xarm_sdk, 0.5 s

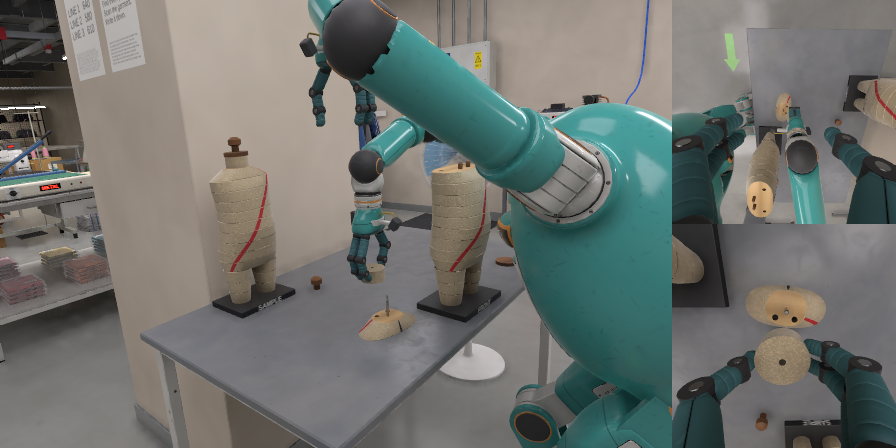R 445 82 844, 0 0 -100, 19 98 0, 46, tips 0 -35 145, 12 28 146, -12 27 146. L 429 205 1184, 0 0 -100, 97 -25 0, 89, tips 0 54 146, 12 -52 147, -12 -53 147. Base. Camera 21 937 1195, 50 -83 -24, -87 -49 -7
right.set_servo_cartesian([445.1, 81.9, 843.5, -179.8, 0.0, 169.1])
right.set_gripper_position(308)
right.move_thumb(0.0, -35.1, 145.0)
right.move_index(11.5, 28.0, 146.1)
right.move_middle(-11.5, 27.4, 146.4)
left.set_servo_cartesian([429.0, 205.1, 1184.0, 179.8, 0.2, 75.6])
left.set_gripper_position(601)
left.move_thumb(0.0, 53.9, 145.7)
left.move_index(11.5, -52.3, 146.7)
left.move_middle(-11.5, -52.6, 146.6)
base.move(0.0, 0.0, 0.0)

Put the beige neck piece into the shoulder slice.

right.set_servo_cartesian([443.9, 81.1, 843.8, -179.9, 0.1, 169.2])
right.set_gripper_position(209)
right.move_thumb(0.0, -18.7, 141.2)
right.move_index(11.5, 15.9, 143.3)
right.move_middle(-11.5, 14.9, 143.5)
left.set_servo_cartesian([428.2, 204.0, 1184.7, 179.8, 0.2, 75.6])
left.set_gripper_position(605)
left.move_thumb(0.0, 54.9, 145.6)
left.move_index(11.5, -52.7, 146.7)
left.move_middle(-11.5, -53.0, 146.5)
base.move(-13.2, -55.0, 8.5)
